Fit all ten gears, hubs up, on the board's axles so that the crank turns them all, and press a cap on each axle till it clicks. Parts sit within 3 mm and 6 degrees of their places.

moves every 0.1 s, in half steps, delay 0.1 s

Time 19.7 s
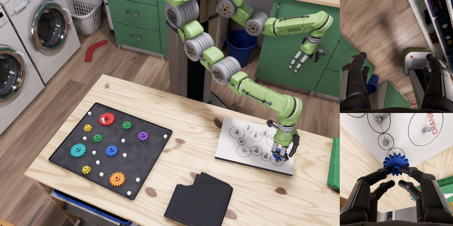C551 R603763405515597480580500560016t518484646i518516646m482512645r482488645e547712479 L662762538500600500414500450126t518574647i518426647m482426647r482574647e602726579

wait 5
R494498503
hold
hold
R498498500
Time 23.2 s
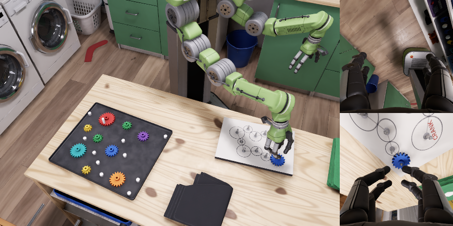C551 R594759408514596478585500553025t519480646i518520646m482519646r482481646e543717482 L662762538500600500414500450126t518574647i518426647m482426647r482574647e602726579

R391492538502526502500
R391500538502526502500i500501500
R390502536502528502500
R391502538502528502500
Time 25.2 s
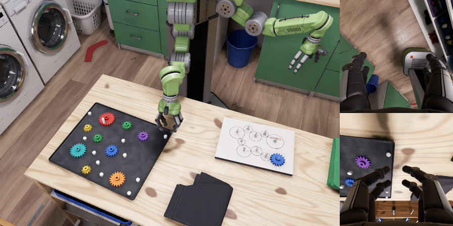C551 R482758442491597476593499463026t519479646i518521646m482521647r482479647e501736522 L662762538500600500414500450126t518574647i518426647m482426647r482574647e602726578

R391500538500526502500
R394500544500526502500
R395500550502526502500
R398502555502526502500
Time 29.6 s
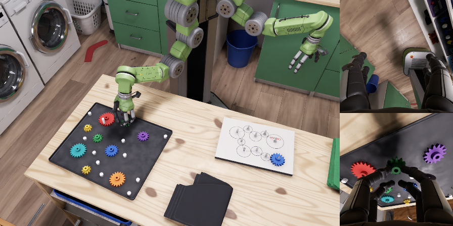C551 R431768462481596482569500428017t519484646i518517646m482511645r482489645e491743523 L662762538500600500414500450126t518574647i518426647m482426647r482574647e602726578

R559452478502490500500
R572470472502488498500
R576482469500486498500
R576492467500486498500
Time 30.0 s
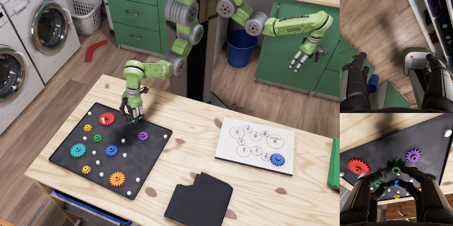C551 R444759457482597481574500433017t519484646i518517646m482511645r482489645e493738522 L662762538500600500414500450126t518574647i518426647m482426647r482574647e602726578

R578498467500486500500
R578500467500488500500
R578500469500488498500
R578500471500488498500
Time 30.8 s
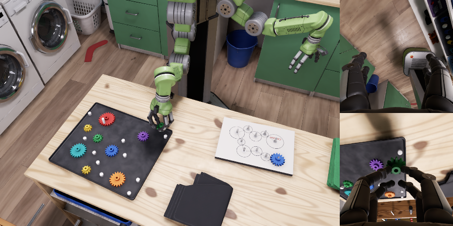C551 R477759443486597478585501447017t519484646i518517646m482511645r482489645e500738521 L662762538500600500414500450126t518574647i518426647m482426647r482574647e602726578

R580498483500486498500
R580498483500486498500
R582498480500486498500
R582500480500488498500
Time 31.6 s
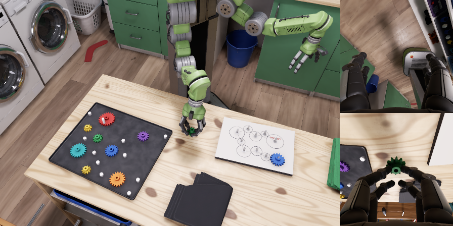C551 R511759435490597477593501464017t519484646i518517646m482511645r482489645e507737515 L662762538500600500414500450126t518574647i518426647m482426647r482574647e602726578

R579498475500486498500
R581498474500486498500
R581500476500488498500
R579498477500488498500
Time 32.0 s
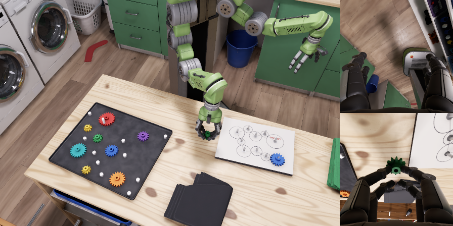C551 R528759429492597476596501473017t519484646i518517646m482511645r482489645e512737509 L662762538500600500414500450126t518574647i518426647m482426647r482574647e602726578

R579496475500486498500
R579498475498486498500
R579498475498488498500
R579498475498488498500
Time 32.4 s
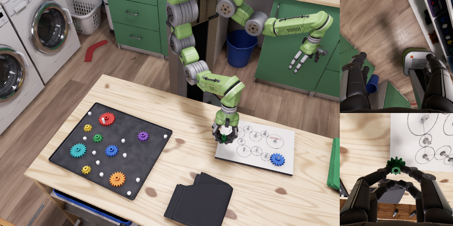C551 R545759424495597475598501481017t519484646i518517646m482511645r482489645e519735502 L662762538500600500414500450126t518574647i518426647m482426647r482574647e602726578

R579496475500486498500
R579498477500486498500
R579498475498486498500
R579498475498486498500
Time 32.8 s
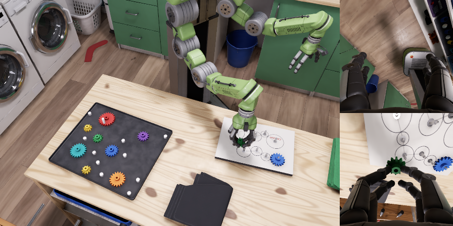C551 R562759418497597475600501490017t519484646i518517646m482511645r482489645e528732495 L662762538500600500414500450126t518574647i518426647m482426647r482574647e602726578

R579498475498486498500
R579502475500488498500
R575506475500488498500
R567510479498488498500t500504499i500496500r500501500
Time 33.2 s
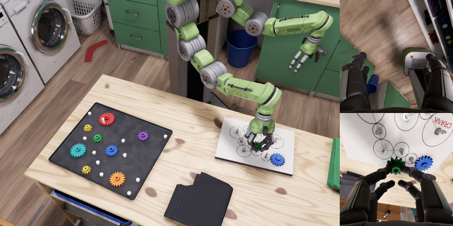C551 R579759413499597475600501499017t519484646i518517646m482511645r482489645e537727488 L662762538500600500414500450126t518574647i518426647m482426647r482574647e602726579

R554512483498490498500
R535514488498494498500
R515514493498496498500
R504510497
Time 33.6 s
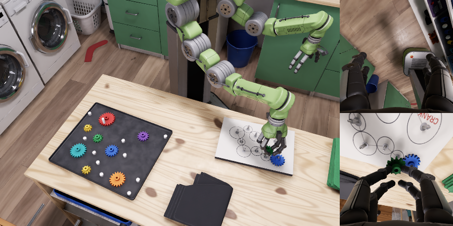C551 R589762409500597474600501505017t519485646i518517647m482511645r482489645e543722485 L662762538500600500414500450126t518574647i518426647m482426647r482574647e602726579

hold
hold
hold
Ri500495498m500499500
hold
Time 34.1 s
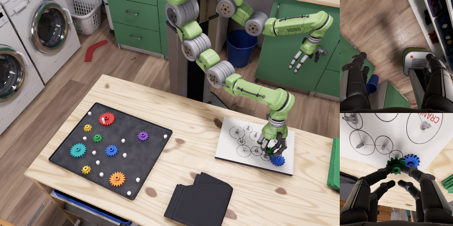C551 R589763409501597474600500506017t519485646i518517647m482511645r482489645e544723485 L662762538500600500414500450126t518574647i518426647m482426647r482574647e602726579

hold
hold
hold
R496498503
hold
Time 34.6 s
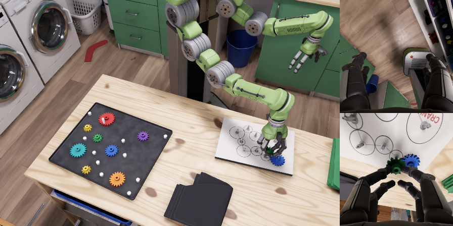C551 R589763409501597474600500506016t519484646i518517647m482510645r482489645e543723485 L662762538500600500414500450126t518574647i518426647m482426647r482574647e602726579

hold
hold
R499504504500498500500
R499512504
R497516505500498500500
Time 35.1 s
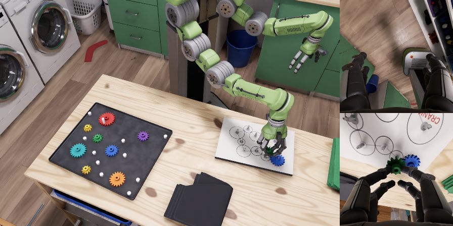C551 R589764409501597474600500507016t519484646i518517647m482510645r482490645e543723485 L662762538500600500414500450126t518574647i518426647m482426647r482574647e602726579

R498516502
R498518500
R498522500
R498524500
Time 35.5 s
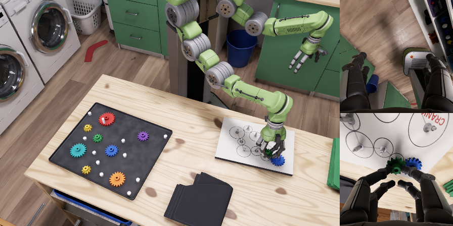C551 R589768409502597474600500507017t519484646i518517647m482510645r482490645e543725486 L662762538500600500414500450126t518574647i518426647m482426647r482574647e602726579

R496524503
R498520502
R496518503
R498510500
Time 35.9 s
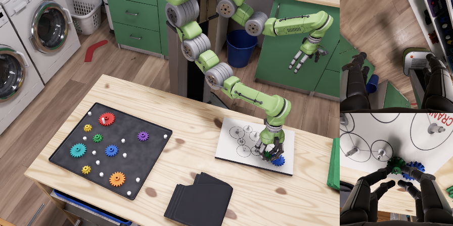C551 R589773410501597474600500507016t519485646i518517647m482510645r482490645e542727486 L662762538500600500414500450126t518574647i518426647m482426647r482574647e602726579

hold
hold
hold
R498500500t500501500i500497499
R496496501t500501500i500500501
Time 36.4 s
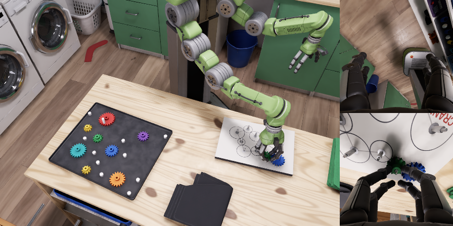C551 R589774410502597474600500507017t519485646i518517646m482510645r482490645e542727486 L662762538500600500414500450126t518574647i518426647m482426647r482574647e602726578

Rt500499500i500501500m500501500r500499500
R498492500t500498500i500502500m500502500r500498500
R498480502t500497500i500502499m500503500r500497500
R496466503t500497500i500503500m500504500r500496500
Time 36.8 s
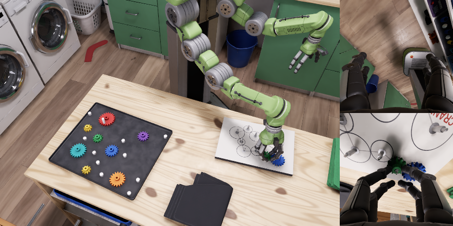C551 R589773409502597474600500507020t519483646i518519647m482511645r482489645e542727486 L662762538500600500414500450126t518574647i518426647m482426647r482574647e602726579

R487448504t500497500i500502500m500507501r500494501
R473434509500504500500m500507501r500494501
R442442518500508500500r500495501
R413460525502512500500m500503501r500496501
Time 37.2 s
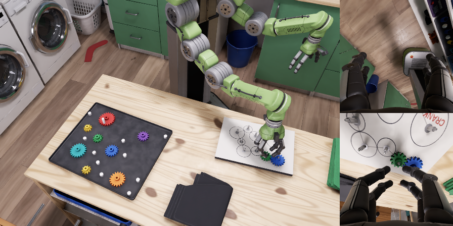C551 R587763410502596474600500506025t519480646i518521647m482517646r482483645e542725486 L662762538500600500414500450126t518574647i518426647m482426647r482574647e602726579

R393482530502514500500m500502501
R392492532502514502500
R390500532502514502500
R392500532502516502500
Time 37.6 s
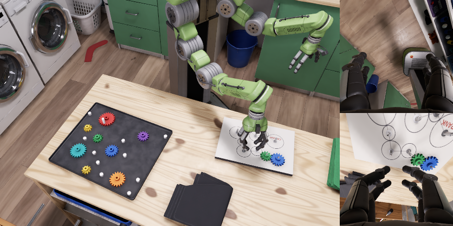C551 R567758416500596473600499498026t519479646i518521647m482520647r482479646e531731492 L662762538500600500414500450126t518574647i518426647m482426647r482574647e602726578

R392500532500516502500
R392500532500514502500
R390502532502514502500
R390502532502516502500
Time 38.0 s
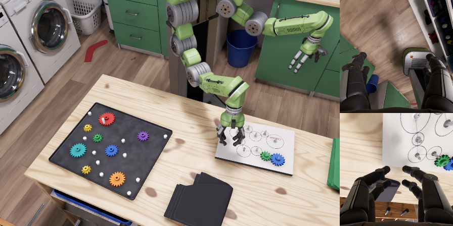C551 R546758422498596473599499488026t519479646i518521647m482521647r482479646e520736500 L662762538500600500414500450126t518574647i518426647m482426647r482574647e602726578

R392500532502516502500
R392500532502514502500
R392502532502514502500
R392502532500514502500
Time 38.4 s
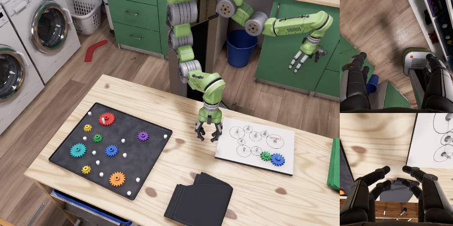C551 R524758428495597474597499478026t519479646i518521647m482521647r482479646e511738508 L662762538500600500414500450126t518574647i518426647m482426647r482574647e602726578

R390500532500516502500
R390500532502516502500
R392502532502514502500
R392500532500514502500
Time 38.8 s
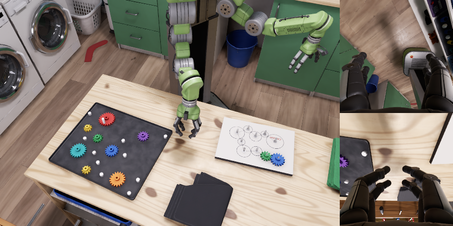C551 R501758435493597475595499468026t519479646i518521647m482521647r482479646e504739515 L662762538500600500414500450126t518574647i518426647m482426647r482574647e602726578

R390500534500514502500
R392500534500516502500
R392504534502516502500
R394508534502514502500
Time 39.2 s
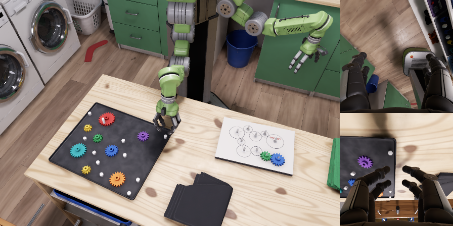C551 R479758441490597476591499459026t519479646i518521647m482521647r482479646e500740519 L662762538500600500414500450126t518574647i518426647m482426647r482574647e602726578

R400518531500514502500
R411530527500512502500
R437540521500508502500
R460542515500506502500
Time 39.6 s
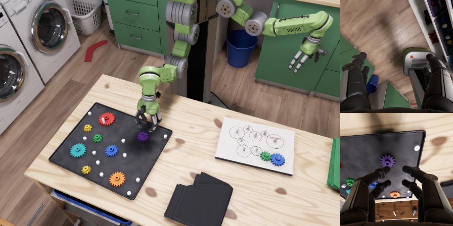C551 R459762447488597478587499450026t519479646i518521647m482521647r482479646e495742520 L662762538500600500414500450126t518574647i518426647m482426647r482574647e602726578

R481534507
R492524503
hold
hold
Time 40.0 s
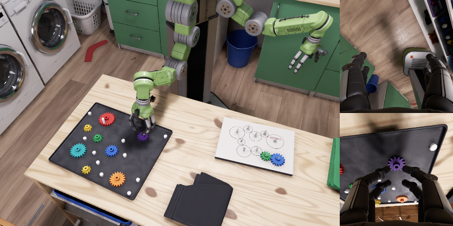C551 R454769449487597478585500448026t519479646i518521647m482521647r482479646e495745521 L662762538500600500414500450126t518574647i518426647m482426647r482574647e602726578

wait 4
R500500502
hold
hold
hold
R494512489
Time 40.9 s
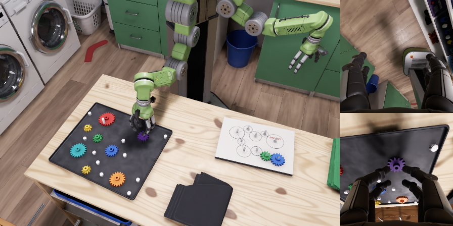C551 R454770449486597478585500448026t519479646i518521647m482521647r482479646e495746522 L662762538500600500414500450126t518574647i518426647m482426647r482574647e602726578

R486526476
R486534478
R492530489t500502500i500497500m500497500r500502500
R498524498t500505500i500495500m500495500r500504500
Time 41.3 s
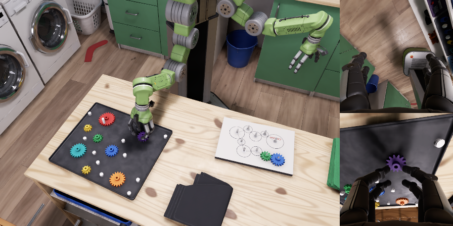C551 R452774445487597478585500448026t519479646i518521647m482521647r482479646e494747519 L662762538500600500414500450126t518574647i518426647m482426647r482574647e602726578

R498514502i500495500m500495500r500504500
Rt500501500i500499500m500499500r500501500
R500502502t500503499i500494498m500495498r500505499
hold
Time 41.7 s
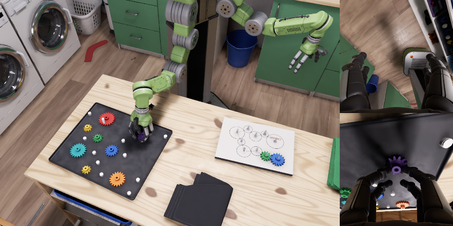C551 R452778445487597478585500448018t519483647i518518647m482516647r482483646e494748520 L662762538500600500414500450126t518574647i518426647m482426647r482574647e602726578

R500502502
Rr500502499
R500500502m500499500
R500494502
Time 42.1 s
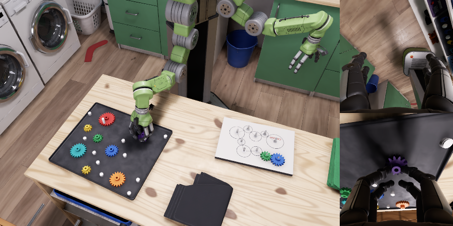C551 R452778445486597478585500448017t519483646i518517646m482512645r482487645e494748520 L662762538500600500414500450126t518574647i518426647m482426647r482574647e602726578

R500482502
R498466502
R504448501t500504499m500499500
R512432498
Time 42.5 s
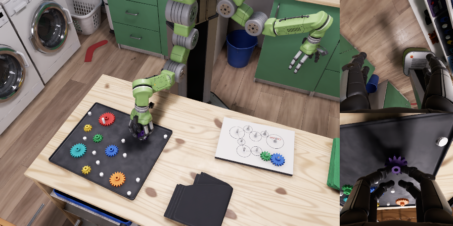C551 R452773445486597478585500448017t519483646i518516646m482511645r482488645e494747519 L662762538500600500414500450126t518574647i518426647m482426647r482574647e602726578

R530430495500498500500
R551444492500496500500
R569462487500494500500
R577478485500494500500
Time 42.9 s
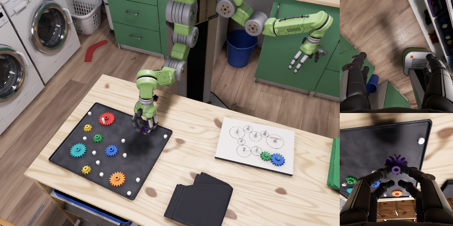C551 R459761443486596478586500449016t519484646i518516646m482511645r482488645e494742517 L662762538500600500414500450126t518574647i518426647m482426647r482574647e602726578

R581488485500494498500
R583496484500494498500
R582496482500494498500
R583498484500494500500
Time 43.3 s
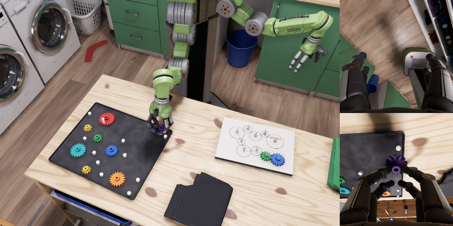C551 R476759439487596477588500453016t519484646i518516646m482511645r482488645e498741516 L662762538500600500414500450126t518574647i518426647m482426647r482574647e602726578

R583498484500494500500
R583500484500494498500
R580498483500494498500
R581498485500494498500
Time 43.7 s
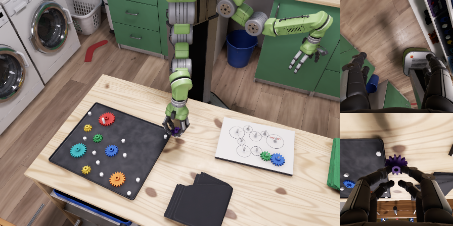C551 R494759436488597477590500457016t519484646i518516646m482511645r482488645e502740515 L662762538500600500414500450126t518574647i518426647m482426647r482574647e602726578

R583498484500494498500
R583500484500494498500
R583500484500494498500
R583498484500494498500
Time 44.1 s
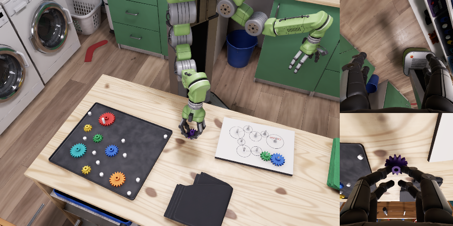C551 R511759432489597476592500460016t519484646i518516646m482511645r482488645e507740511 L662762538500600500414500450126t518574647i518426647m482426647r482574647e602726578

R581498485500494500500
R582498482500494500500
R583498484500492498500
R581498485498492498500
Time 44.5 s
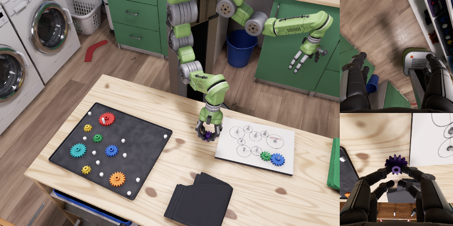C551 R528759428490597477593501464016t519484646i518516646m482511645r482488645e513738506 L662762538500600500414500450126t518574647i518426647m482426647r482574647e602726578

R581498485498494498500
R583498484500494498500
R583498484500494498500
R581498485500494498500
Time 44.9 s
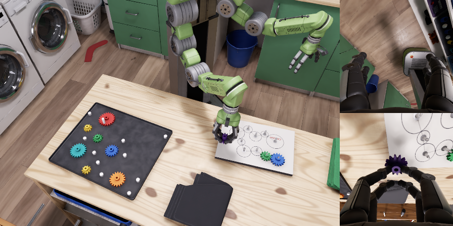C551 R545759424491597476595501468016t519484646i518516646m482511645r482488645e521737500 L662762538500600500414500450126t518574647i518426647m482426647r482574647e602726578

R581498485500494498500
R580498483498494498500
R581500485498494498500
R581502485500494498500
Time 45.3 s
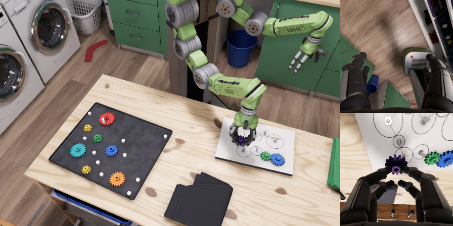C551 R562759421492597475596501472016t519484646i518516646m482511645r482488645e530734495 L662762538500600500414500450126t518574647i518426647m482426647r482574647e602726578

R575506486500494498500
R565512487498494498500
R545516493498496498500
R526514496
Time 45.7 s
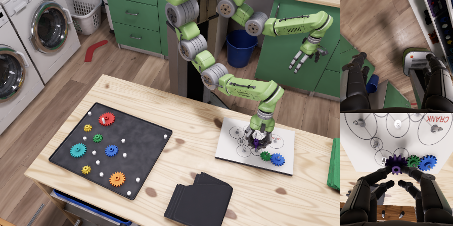C551 R578761418493597475597501476016t519484646i518516646m482511645r482488645e538731490 L662762538500600500414500450126t518574647i518426647m482426647r482574647e602726579

R510510498500498498500
R500504500
hold
hold
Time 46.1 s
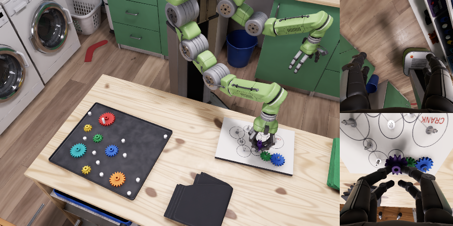C551 R580763417494597475597500477016t519484646i518516646m482511645r482488645e540731490 L662762538500600500414500450126t518574647i518426647m482426647r482574647e602726579

hold
hold
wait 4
R498504500500492500500
R498510500500484500500
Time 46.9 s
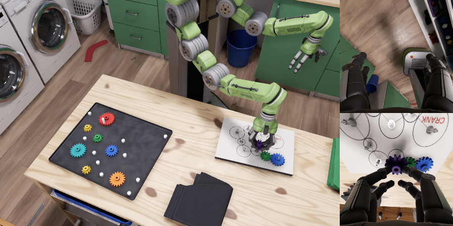C551 R580763417494597475597500477016t519484646i518516646m482511645r482488645e540731490 L662762538500600500414500450126t518574647i518426647m482426647r482574647e602726579

R498516500500486500500
R498518500
R498520500
R498520500
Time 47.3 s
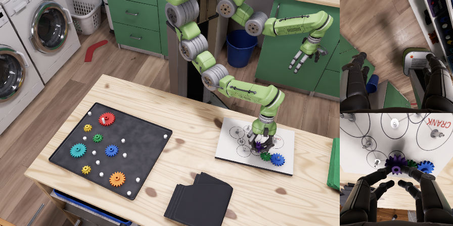C551 R580767417496597475599500485016t519484646i518516646m482511645r482488645e539733491 L662762538500600500414500450126t518574647i518426647m482426647r482574647e602726579

R498522502
R498524502
R498522502
R498520502
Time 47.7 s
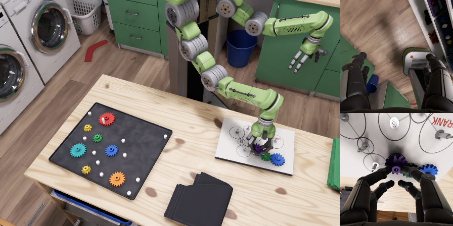C551 R580772417496597475599500484016t519484646i518516646m482511645r482488645e538734491 L662762538500600500414500450126t518574647i518426647m482426647r482574647e602726579

R498510500
hold
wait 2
R496500503t500502499i500498500
R496498503t500501500i500500501
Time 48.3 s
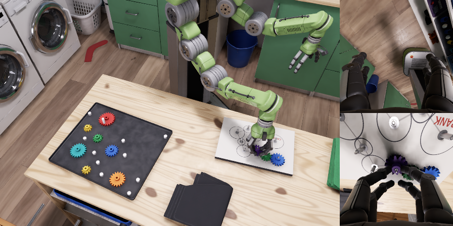C551 R580773417496597475599500485016t519484646i518516646m482511645r482488645e538735492 L662762538500600500414500450126t518574647i518426647m482426647r482574647e602726578

R498496500t500499500i500501500m500501500r500499500
R498494500t500498500i500501499m500502500r500498500
R498482500t500497500i500502499m500503500r500497500
R496466501t500497500i500503500m500504500r500496500
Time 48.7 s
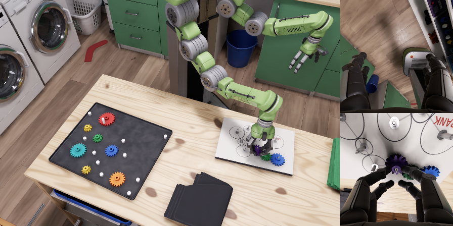C551 R580773417496597475599500484019t519483646i518518646m482512645r482486645e538735492 L662762538500600500414500450126t518574647i518426647m482426647r482574647e602726578

R486446500m500505500
R471434499500502500500t500498500m500506501r500496501
R440442492500504500500m500505501r500496501
R411460486500506500500m500504501r500497501
